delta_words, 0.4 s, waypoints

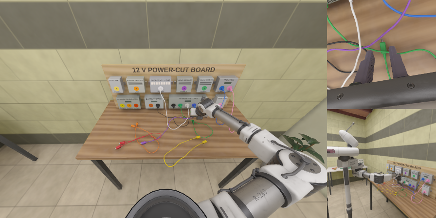R 231 554 563, 3 86 50, 100 1 -6, 27. Base. Camera 1435, 0 65 76, 100 0 0

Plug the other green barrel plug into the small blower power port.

R left 2 down 48 near 15 cw 2 tipright 1 close 4
